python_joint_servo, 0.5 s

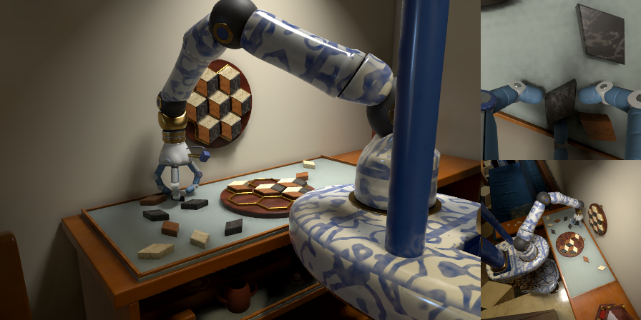R joints -40 57 -34 80 36 54 -93, 579 187 17, 0 0 -100, 0 100 0, 47, tips 0 -32 133, 27 16 133, -27 16 133. Torso joints 538. Base. Camera -343 622 374, 79 -55 -25, -58 -82 -3
arm.servo_j([-0.702, 0.993, -0.589, 1.398, 0.621, 0.941, -1.615])
arm.gripper.move(0.047)
arm.move_thumb(0.000, -0.032, 0.133)
arm.move_index(0.027, 0.016, 0.133)
arm.move_middle(-0.027, 0.016, 0.133)
torso.move(0.538)
base.move(0.000, 0.000, 0.000)

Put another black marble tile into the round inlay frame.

arm.servo_j([-0.701, 0.996, -0.586, 1.398, 0.622, 0.938, -1.615])
arm.gripper.move(0.037)
arm.move_thumb(0.000, -0.028, 0.133)
arm.move_index(0.022, 0.013, 0.133)
arm.move_middle(-0.022, 0.013, 0.133)
